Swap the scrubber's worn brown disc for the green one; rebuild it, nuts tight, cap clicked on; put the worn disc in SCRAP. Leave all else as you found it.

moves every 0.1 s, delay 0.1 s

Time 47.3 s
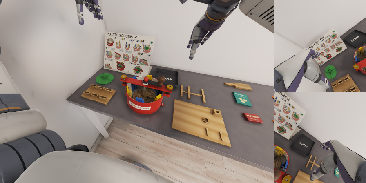C547 R559541351500600500535500594096t515488623i521606624m504606625r487607622l472604602e607524275 L453516369500600500465500406096t515512623i521394624m504394625r487393622l472396602e392519309

hold
B500495500
B500483500
B500470500
B500465500
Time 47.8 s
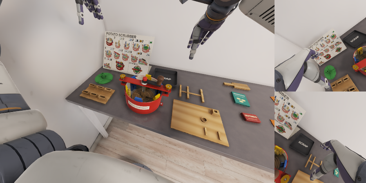C547 R559541351501600500535500594096t515488623i521606624m504606625r487607622l472604602e607524275 L453516369501600500465500406096t515512623i521394624m504394625r487393622l472396602e392519309

B500473500
hold
hold
hold
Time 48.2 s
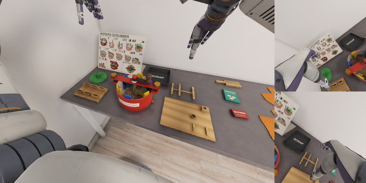C546 R559541351499600500535500594096t515488623i521606624m504606625r487607622l472604602e605524276 L453515369499600500465500406096t515512623i521394624m504394625r487393622l472396602e390519310

hold
hold
hold
hold
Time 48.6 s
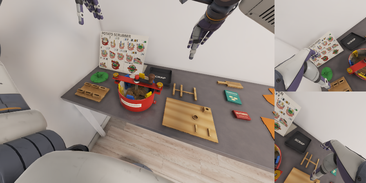C547 R559541351500600500535500594096t515488623i521606624m504606625r487607622l472604602e607524275 L453515369500600500465500406096t515512623i521394624m504394625r487393622l472396602e391519309

hold
hold
hold
hold
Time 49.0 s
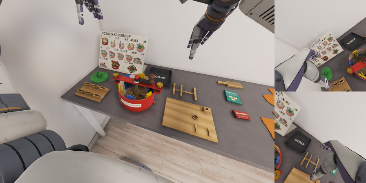C547 R559541351500600500535500594096t515488623i521606624m504606625r487607622l472604602e607524275 L453516369500600500465500406096t515512623i521394624m504394625r487393622l472396602e392519309

hold
Lr500504501
Li501500500m501500500r500524499l501512505
Li502500500m502500500r501558481l504543504
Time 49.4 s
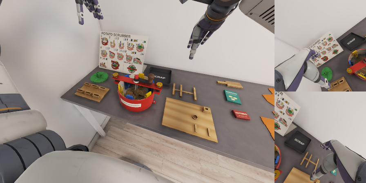C547 R559541351500600500535500594096t515488623i521606624m504606625r487607622l472604602e607524275 L453516369500600500465500406096t515512623i521394624m504394625r488396622l472396602e392519309

Li502500500r502560455l507563481
Lr503538450l506550456
Lr501511464l503522459
Lr501501486l500502477
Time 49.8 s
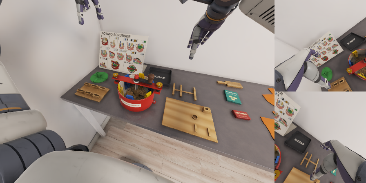C547 R559541351500600500535500594096t515488623i521606624m504606625r487607622l472604602e607524275 L453516369500600500465500406096t515512623i523394624m506394625r490460576l479462575e392519309

Lr500500495l500499491
hold
R500500500r500497501 Ll500499497
Ri501500500m501500500r500476499l501488505 Lr500500499l501500499
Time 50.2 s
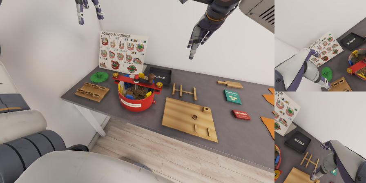C547 R559541351500600500535500594096t515488623i521606624m504606625r487607622l472604602e607524275 L453516369500600500465500406096t515512623i523394624m506394625r490460567l478461561e392519309

Ri502500500m502500500r501442481l504457504
Ri502500500r502440455l507437481
Rr503462449l505450456
Rr502489467l503477458
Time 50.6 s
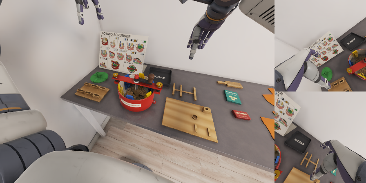C547 R559541351500600500535500594096t515488623i523605624m506606625r489541582l478541586e607524275 L453516369500600500465500406096t515512623i523394624m506394625r490460566l479461560e392519309

Rl500498475
hold
R496502499t500508501i501489501m500492500r500500496l501501496 L501504499500503500500t500492501i501511501m500508500
R485506497t500512501i501485501m500488500 L506517496500512500500t500488501i501515501m500512500
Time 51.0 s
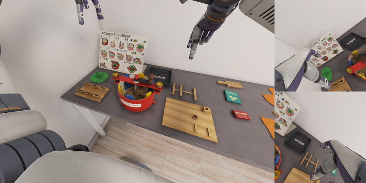C547 R559541351500600500535500594096t515488623i523605624m506606625r490540570l478539561e607524275 L453516369500600500465500406096t515512623i523395624m506394625r490460566l479461560e392519309

R470512494t500513501i500487500m500488500 L511533493500523500500t500487501i500513500m500512500
R454518491t500512500i500489500m500488500 L516547491500533500500t500488500i500511500m500512500
R444522489500499500500t500513500i500488500m500488500 L518555489500539500500t500487500i500512500m500512500
R439524487t500512500i500494500m500488500e471500520 L520558487500541500500t500487500i500513500m500512500
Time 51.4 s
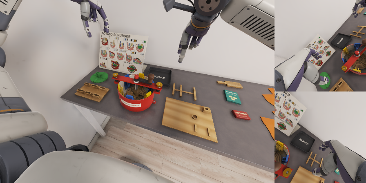C547 R546546348500600500535500594070t515504624i524587625m506590625r490540567l479539560e603525278 L458529366499600500436500423070t515496624i524413625m506410625r490460566l479461560e388526309

R440524486t500505500i500495500m501495500e469491516 L520559487500542499500t500489500i500505500m500512500
R442523486t500504500m501495500e466487514 L520559487499542499500t500496500i500504500m500505500
R450525489t500504500i500496500m500498500r500501499l500500499e469494514 L518556489499541499500t500497500m500504500e500516505
R465531493t500499500i500499500l499500500 L514550492500539500500t500500499e505513509
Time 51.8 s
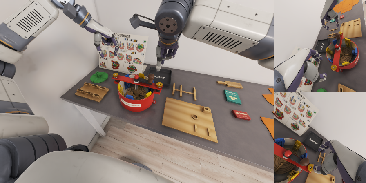C547 R523555343500600500534500594053t515513624i524580625m507581625r490540567l479539560e591522285 L466552361500600500405500468048t515485624i524422625m506422625r490460566l479461560e385537309

R483533498t500506499i500496499m500496499l500500499 L509542496500535500500t500491499i499505499m500506499r500499498l500500498e507510510
R499527505t499500500i500501500m500499500l500500501 L505537498500532500500t500499500i500501500m500501500r500499500l500500499e509508511
R507518513500497500500t500501500i500501500 L503529499500527499500i500499500
R511508525500492500500t500498500 L501517500500516499500r500500501l500500501
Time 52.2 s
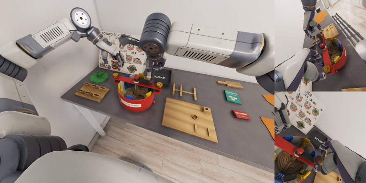C547 R517567343500600500534500594047t515516624i524578625m506578625r490541566l479539560e586526289 L469568359500600500401500514040t515481624i523425625m506425625r490460565l479461559e387541313

R509503534500485500500
R504500539500481500500 L499501500500501500500
R496500539501479500500
R488500537501478501500
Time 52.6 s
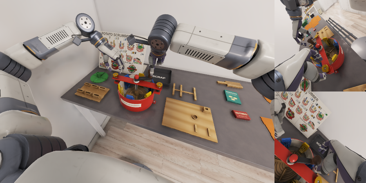C547 R519568356500600499514501599050t515514624i524579625m506579625r490541566l479539560e588530290 L469571359500600500403500524044t515483624i524424625m506424625r490460566l479461560e389542314

R481499535501478501500
R477499530501479500500
R477500522501483500500t500502500i500499500m500499500l500500499e479504508
R488500510t501510499i500496500m500495499r500500499l500500498
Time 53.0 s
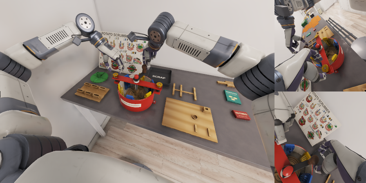C547 R512568369500600500486500599050t515514624i524579625m506579625r490541566l479539560e581535293 L469571359500600500403500524044t515483624i524424625m506424625r490460566l479461560e389542314

R503500496500499500500t501520497i499491499m500490498r500500497l501500497
R521501480500507500500t502528493i499486497m500486496
R532502468500512500500t499494501i500501500m500502501r500500501l500500501
R537502461500515501500t499485503
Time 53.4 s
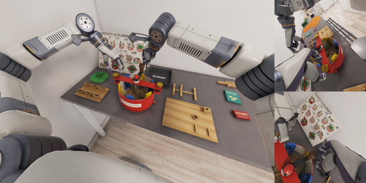C547 R515568366500600500486500599016t516536620i523568623m506568623r490541563l479539557e582535293 L469571359500600500403500524044t515483624i524424625m506424625r490460566l479461560e389542314

R535503456500519500500e538492479
R528504451500526500500e527488482
R519505450499531500500e513485488
R510505456499529500500e503489495
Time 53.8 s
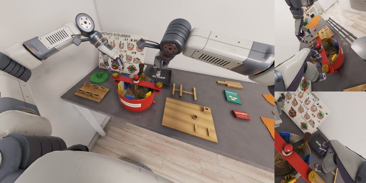C547 R527570349499600501515499599043t515518624i524576625m506576625r490541566l478539559e596532286 L469571359500600500403500524044t515483624i524424625m506424625r490460566l479461560e388542314

R505504466499523499500
R502502482499513499500
hold
hold
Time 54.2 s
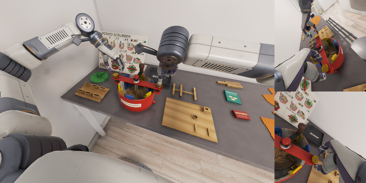C547 R529571337500600500540500592044t515517624i524576625m506576625r490541566l478539559e597529284 L469571359500600500403500524044t515483624i524424625m506424625r490460566l479461560e389542314

R500500500
R500500500500500500500t500502500i500498500m500498500 Lt500498500i500502500m500502500
R499505500t500505499i500499500 L500504500t500494500
R498512500t500502500 L499511501500500501500t500499500i500501500
R498516499t500505499i500499500m500498499 L499516501t500495500i500502500m500503500
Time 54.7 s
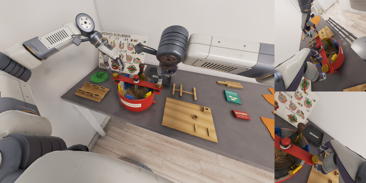C547 R529571337500600500540500591040t515519624i524575625m506575625r490541566l478539559e597529284 L469571359500600500403500524041t515481624i524425625m506425625r490460566l479461560e389542314

R499516500t500499501i500500501m500499500 L499516501t500499500i500501500m500501500
R500512500t500503500i500496500m500495500 L500512500t500496500i500504500m500504500
R500509500i500495500 L500508500t500501500i500502500m500501500
Rt500505499i500497499m500498499 L500504500t500491498i500504499m500505498r500500499l500500499
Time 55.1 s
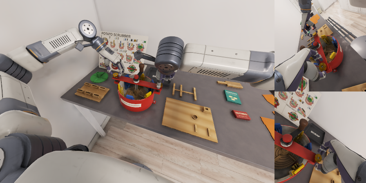C547 R529577337500600500540500591035t515522624i524573625m506571625r490541566l478539559e597533285 L468577359499600500403499524034t515477624i524428625m506428625r490460566l479461560e388544314

Rt500500501i500499500m500499500 Lt501480495i499509498m500509497r500500497l501500497
R500500500t500505499i500497499m500497499 Lt502472491i499513497m500513496
Rt501515497i499492499m500492498r500500497l500500498 Lr500500497l501499497
Rt502521494i499489498m500489497l501500497 Lt502475492i499510498m500511497r500500497l501499497
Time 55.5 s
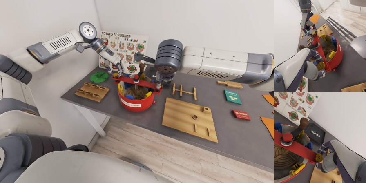C547 R529578337500600500540500591030t515524624i524570625m506569625r490541566l478539559e597533285 L468578359499600500403499524025t515472623i523432624m506433624r490460564l479461557e388544314

Rt503526491i499488497m499487495 Lm500511496
R501500500500496500500m499488496r500500497l501501497 L502500499500495500500r500500497l500500498
R501500500500489500500t502526491i498488496m499487495 L502500499500489500500t502474491r500500497l500500498
R501500500500479500500r500500497l500500498 L501500499500480500500
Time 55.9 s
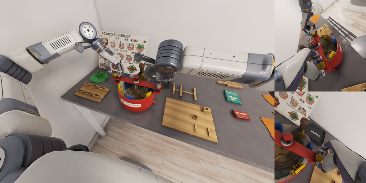C547 R529578337500600500539500592024t516527624i524566625m506566624r490541562l479539556e598533285 L468578359500600500402499522024t515473624i524433625m506434624r490460561l479460554e388544313

R501500500500472500500r500500497l500500498 L501500500500472500500t504474491r500499497l500499498
R501500500500463500500i499488497m501488496l500500498e526510483 L501500500500462500500
R501500500500455500500t500526491r499501497l500501498 L501500500500455500500
R501500500500449500500 L501500499500450500500
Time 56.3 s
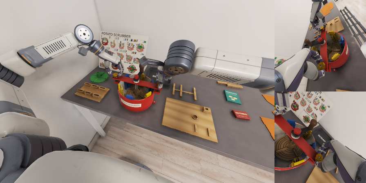C547 R529578337500600500497500600024t517527624i524567625m506566625r491541558l479540553e608537279 L468578359499600500402499479024t514472624i524433625m506433624r490459557l479459552e381545306

R501500501500447501500 L502500499501448500500i498510497r499499499l500499499e492496489
R501500501500448501500t500525491m499487495r500501499l500501499 L501501500501447500500
R501500501500448501500 L501500500500447500500
R501501501500447500500 L501500500500446500500
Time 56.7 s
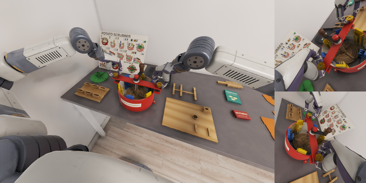C547 R529578337500600500440500580024t516528624i524566625m506566625r490541557l478541552e613543275 L468578359499600500432500427024t514472624i523433625m506433624r490458556l478458551e379544304

R501500501499445500500 L501501500500445500500
R500500501499446500500 L501500500501447500500e529482529
R500500501500463501500 L501500500501464501500
R500500501500483501500 L501500500500483501500t506475491m499512496r500499499
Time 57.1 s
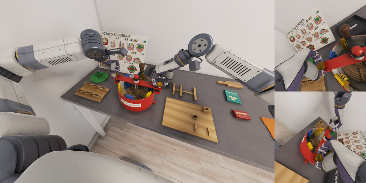C547 R529578337501600500402501522023t516528624i524566625m505566625r490542556l478542551e608551280 L468578359501600500496500400024t514472624i523433625m506433624r490458556l478458551e387540312

hold
hold
hold
R499501501t499513497i499494499m500493498 L501501502t502487497i500506499m500506498
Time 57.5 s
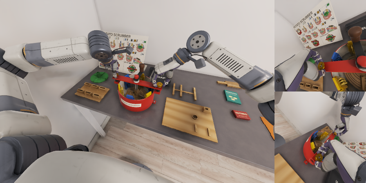C547 R529578338499600500400499507023t516528624i524566625m505566625r490542556l478542551e606553282 L468578359500600501511501401024t515472624i523432625m505433624r490457556l478458551e390538315

R497501500t500499500i500499500m500499500 L500501504t499500500i500501500m501500500
R495501501t500498500i500502500m500502500 L500501506t500502500i500498500m500498500
R493501501t500497500i500505500m500505500 L500501507t500503499i500495500m500495500
R492501503t500495499i500508500m500508500r500499502l500499501 L501501509t501505499i500493500m500493500r500501502l500501501
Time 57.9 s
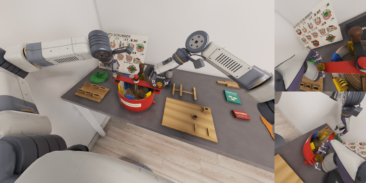C547 R528578338499600500400499507029t516523624i524567625m505567625r490542556l478542551e605553282 L468578360500600500511500401030t514477624i523432625m505432624r490457556l478458551e390538315

R491501505i500506500m501506500l500499504 L502501510t501504500i500496501r500502506l501502505
R490501508t499499499r500499506l500499503 L505501511r500501505l500501504
R490501509t497502500r500499504l501499505 L507501511t502498500i500499500m501499500r500501503l501502504
R489501510t497506500m500501500l501499504 L506501513t503495500m501500501r500500502l500501504
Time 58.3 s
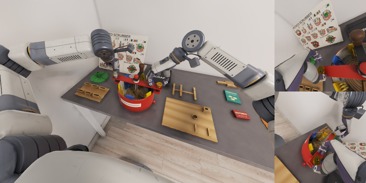C547 R525578340500600500400500507047t517512624i524574625m506574625r490541560l478540554e603552284 L470578363500600500511500401046t513487624i523426626m506426624r490459561l478460555e391538317

R487501508t497510500r500500502l501499504e490496508 L503501514t503492500r500500502l501501504
R485500503t499512500r500500502e491496506 L498501514t501491500r500500502
R484500497t501513500r500500502e494497504 L493501513t498491500r500500502
R486500490t504512499r500500502l500500501 L488500508r500500502l500500501
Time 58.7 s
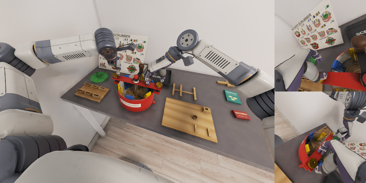C547 R521579342500600500400500507044t509515624i524574625m506574625r490540563l479539559e599551286 L471578368500600500511500401041t519482625i523426625m506426625r490459563l479461559e394537318

R490499485t507510499r500500502 L484499505t495495499r500500502
R495500482t510507500r500500502 L483500499t493498499r500500502
R501500482t512501501 L484500493t491502500
R508501485t511495502 L488500488t490506501
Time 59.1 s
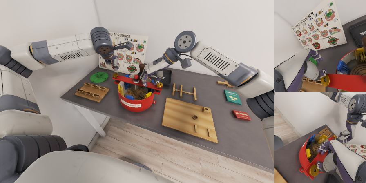C547 R518578337500600500400499506029t511531622i524574625m506574625r490540566l479539560e600551286 L467578370500600500511500401030t520471623i523426625m506426625r490459565l479461559e392538316

R512501490t508491502 L493501486t492511501
R514501496t505489502 L500501486t495514502
R515501502t501487502 L506501487t499516502
R514501508t497486501 L511501490t502515502
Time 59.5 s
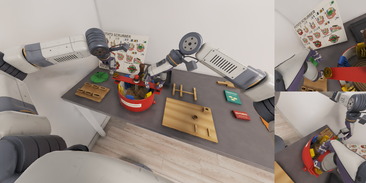C547 R521578334500600500400500507031t523528623i524574625m506574625r490540566l479539560e604552284 L464578366500600501511500401034t508475623i523426625m506426625r490459566l479461559e389540314

R511501513t493487501 L515501494t506511501
R505501516t491490501 L517501500t509506501
R499501517t490495500 L515501505t509500500
R492501514t488502500 L510501510t507496500
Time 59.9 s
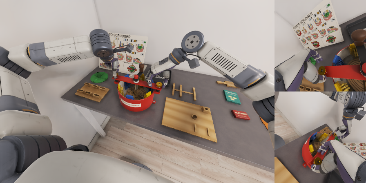C547 R524578339499600500400499507049t522510625i524574625m506574625r490540566l479539560e603553284 L469578364500600500511500401050t512491625i523426625m506426625r490459566l479461559e390539316

R488501509t491506499 L505501513t504494500e507494505
R486500502t495509499e491495506 L499500512t501492500e504496502
R486499497t499510499 L494499511t499491500
R488499491t503510500 L489500508t497491499
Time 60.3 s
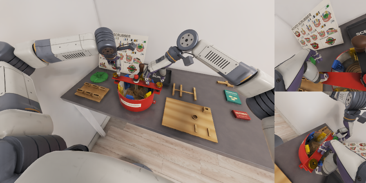C547 R520578341499600500400499507047t507513624i524574625m506574625r490540566l479539560e599551287 L471578368500600500511500401044t520484625i523426625m506426625r490459566l479461559e394537318

R490500487t506510500 L485501505t495493499
R495499484t510509501 L482501499t492493499
R499499482t514507501 L482501494t489495499
R506500482t517501502 L487500488t488502500
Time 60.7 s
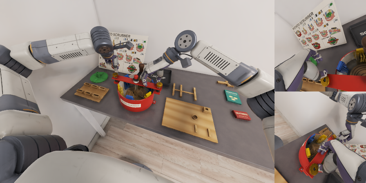C547 R518578338499600501400499506033t503526622i524574625m506574625r490540566l479539560e599551285 L467578369500600500512500401032t522473623i523426625m506426625r490459566l479461559e391538315

R512501486t516494502 L493500484t490507501
R516502495t511490502 L501501484t494511502
R516502503t506489501 L507501487t498513502
R513501509t500489501 L511501491t502513502
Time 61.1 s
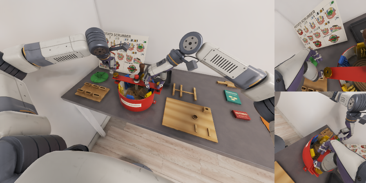C547 R522578334500600500400500507033t524526624i524574625m506574625r490540566l479539560e604552284 L464578366500600500511500401033t508473623i523426625m506426625r490459566l479461559e388539314

R509500512t496491501 L515501494t506511501
R504500515t494492501 L517501498t509507501
R500501516t492495500 L517501504t511502501
R494501515t488501500 L512501510t511497501
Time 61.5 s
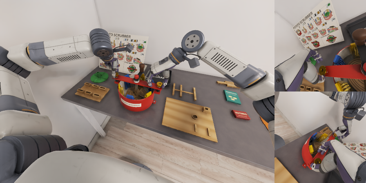C546 R524578339500600500400500507047t526512625i524574625m506574625r490540566l479539560e603552285 L469578364500600500511500401049t509490624i523426625m506426625r490459566l479461559e391538316

R489501511t489505500 L506501514t508493500
R485501504t489510499 L499500513t504492500
R484500497t493513499e494496505 L493500512t501492500
R486499491t498515499e498496501 L489500508t498493500
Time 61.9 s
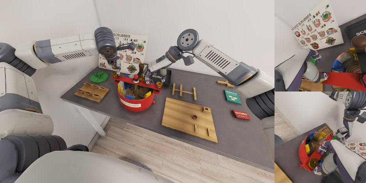C547 R521578341500600500400500507050t510509624i524574625m506574625r490540566l479539560e599552286 L471578368500600500511500401044t521485625i523426625m506426625r490459566l479461559e394538318

R490499486t504514499e502498499 L486500504t495493499
R495500484t508512500e507501496 L483500499t493495499
R499500482t513508501e509500494 L483500494t490498499
R505500483t515501502 L487500488t488503500
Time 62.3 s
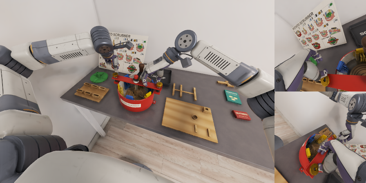C547 R518578338499600500400499506031t504528622i524574625m506574625r490540566l479539560e600551285 L467578369500600500511500401032t523473623i523426625m506426625r490459566l479461559e391539316

R511500487t514495502 L493501484t489508501
R516501495t510490502 L500501484t492513502
R516502502t506488502 L506501486t496515502e500497499
R514502509t501486502 L512501490t500514502e506494504
